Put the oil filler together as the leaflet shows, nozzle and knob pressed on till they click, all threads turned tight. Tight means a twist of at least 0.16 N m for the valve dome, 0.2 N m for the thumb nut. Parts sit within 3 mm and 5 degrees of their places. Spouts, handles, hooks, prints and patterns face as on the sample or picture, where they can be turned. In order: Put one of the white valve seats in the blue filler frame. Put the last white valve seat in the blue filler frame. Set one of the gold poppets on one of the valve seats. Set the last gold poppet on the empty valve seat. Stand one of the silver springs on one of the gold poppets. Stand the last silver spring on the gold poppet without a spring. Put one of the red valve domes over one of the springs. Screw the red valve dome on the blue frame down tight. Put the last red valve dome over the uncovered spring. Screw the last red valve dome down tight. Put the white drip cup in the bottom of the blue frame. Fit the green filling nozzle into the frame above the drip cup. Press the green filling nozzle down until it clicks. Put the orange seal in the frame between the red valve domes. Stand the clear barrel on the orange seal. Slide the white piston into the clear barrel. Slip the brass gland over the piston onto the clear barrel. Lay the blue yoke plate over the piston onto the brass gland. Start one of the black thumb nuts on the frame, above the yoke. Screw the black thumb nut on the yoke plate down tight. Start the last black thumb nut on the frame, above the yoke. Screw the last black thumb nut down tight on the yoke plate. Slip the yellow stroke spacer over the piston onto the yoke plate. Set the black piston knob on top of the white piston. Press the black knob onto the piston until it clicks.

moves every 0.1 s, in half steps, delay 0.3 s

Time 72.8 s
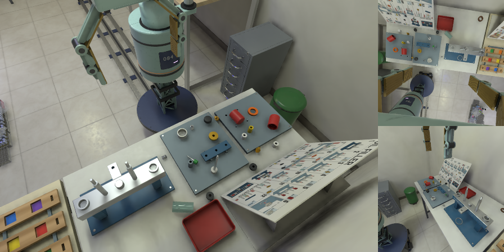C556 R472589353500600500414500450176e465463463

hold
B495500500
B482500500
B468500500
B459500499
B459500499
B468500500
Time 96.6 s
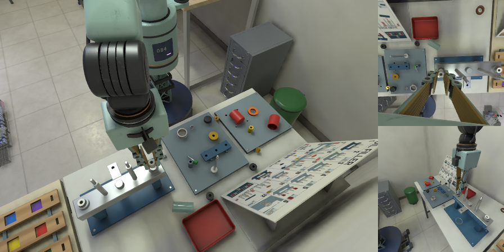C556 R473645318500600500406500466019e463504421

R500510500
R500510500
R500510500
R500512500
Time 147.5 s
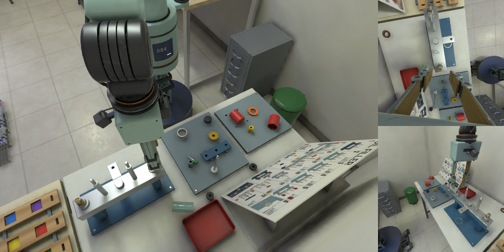C556 R478636321501600502474498597059e465500425

R563510539513468496500
R560512537513466494500
R556512534513466494500
R552512533511466493500
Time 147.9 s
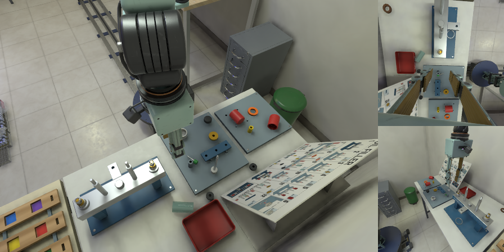C556 R492636329501600509453493588059e472499426

R550512531511466493500
R550512531513466494500
R548514529513466496500
R546516531511466495500
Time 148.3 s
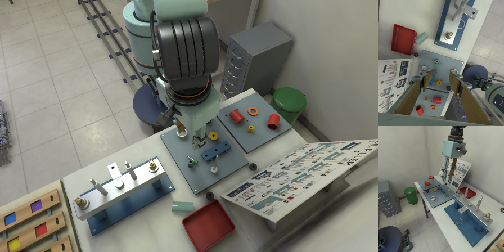C556 R502638336502599516434489574059e477501425

R546514531511466493500
R546516529513466494500
R546518529513466496500
R545518528511466495500
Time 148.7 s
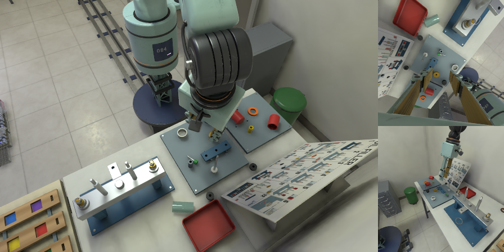C556 R514642343499597525414486550059e486506423

R544514530511466495500
R545516528511466495500
R546520529513466496500
R544520530511466493500
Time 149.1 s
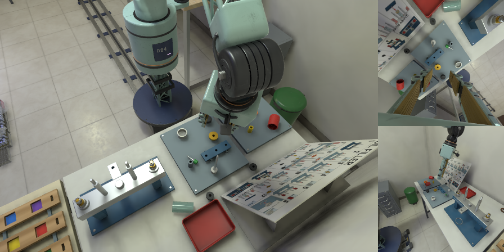C556 R524645350494595532404486524059e494511421

R544522530511468493500
R546520533511468495500
R550522531511466495500
R552526533511466495500
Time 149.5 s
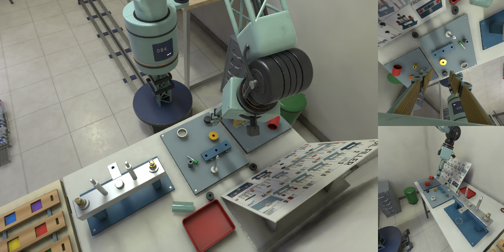C556 R534650357489592537401489497059e503516420

R551530537511468495500
R553532540511468495500
R551534537509470495500
R547538537508474497500
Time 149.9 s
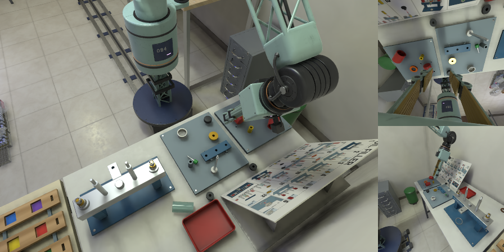C556 R546655364481589541405493470059e514522421

R539538536506478497500
R530540530505484497500
R515536524505490497500
R501532518502494498500
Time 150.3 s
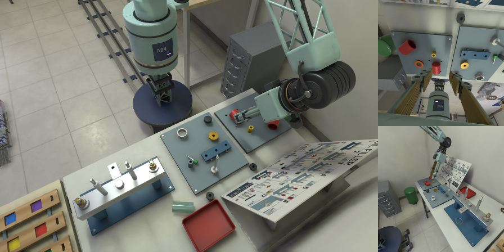C556 R555662371475587542412497452059e522526422

R496524514
R497514508500500498500
R498506502
hold
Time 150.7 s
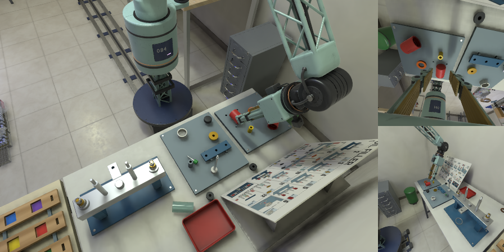C556 R558670376472587542416499446059e528530423

hold
hold
R497508504
R495516507
R490528513
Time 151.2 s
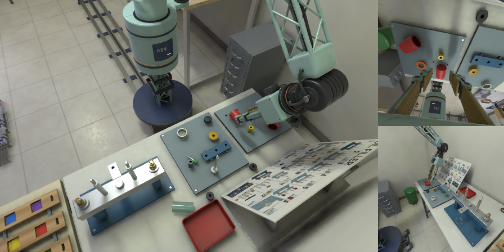C556 R557671377473587542416500446059e527530423

R490536517500498500500
R489538519
R490532517
R492522511
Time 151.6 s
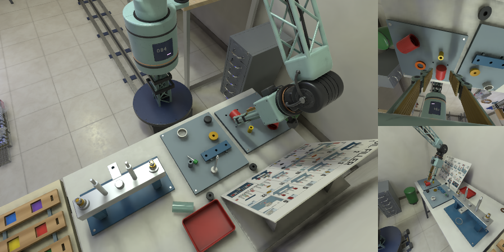C556 R556676379473587542416500446059e528531422

R495512505
R498504502
hold
hold
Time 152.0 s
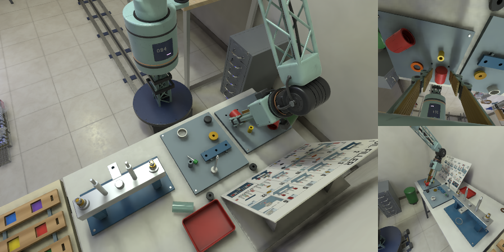C556 R554682382472587542417500445059e528532422

R500500500500500500475
hold
hold
hold
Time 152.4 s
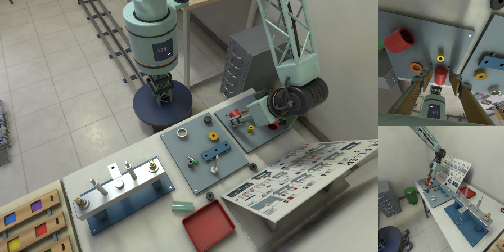C556 R554682382473587542417500445059e528532422

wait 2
R500500500500500500492
R500494500
R500486502
R493474507498500498500
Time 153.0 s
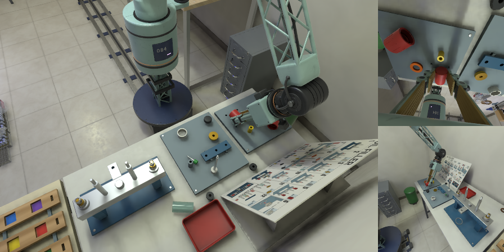C556 R554682382473587542417500445040e528532422

R480466511497500495500
R458458512495498493500
R440454508495496493500
R423452499493496491500
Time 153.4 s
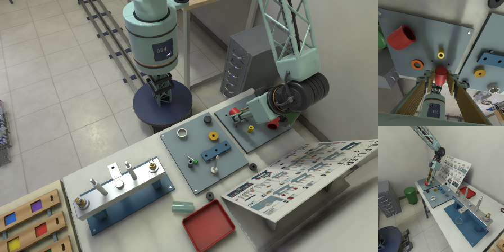C556 R552679384473587541417500445040e527529423

R413452490490494486500
R408454481488494484500
R409456475486494484500
R411462470486492484500
